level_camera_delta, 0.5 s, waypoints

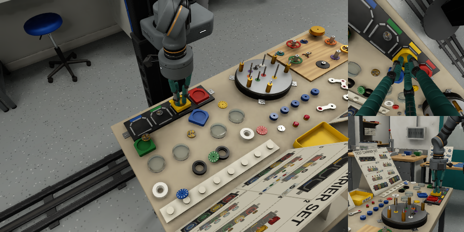R -26 576 546, 0 100 2, -48 -1 88, 19. Base. Camera 616, -6 77 64, 100 8 0

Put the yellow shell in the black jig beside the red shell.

R500509499500501500501
